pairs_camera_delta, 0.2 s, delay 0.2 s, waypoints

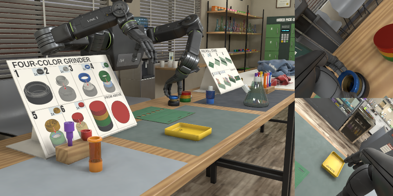R -13 -142 1168, 0 98 18, 83 10 -56, 81, tips 13 -10 103, 18 89 104, 3 89 105, -11 90 102, -24 88 86. L 133 -12 1552, 1 98 18, 75 12 -65, 43, tips 12 -11 104, 17 -67 105, 3 -67 105, -11 -61 102, -23 -62 92. Base. Camera 319, 0 -98 -18

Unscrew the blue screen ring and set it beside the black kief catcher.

R: position x=+0 y=+0 z=+0 rotation rx=-0.1 ry=+0.0 rz=+0.0 | L: position x=+0 y=-8 z=-1 rotation rx=-0.1 ry=+0.2 rz=+0.2 grip=-15 thumb thumb_x=+3 thumb_y=-25 thumb_z=-5 index index_x=+0 index_y=+13 index_z=-2 middle middle_x=+1 middle_y=+9 middle_z=-2 ring ring_x=+1 ring_y=+1 ring_z=+0 little little_x=+0 little_y=-1 little_z=+0 | base forward=+0 left=+0 turn_left=+0.0
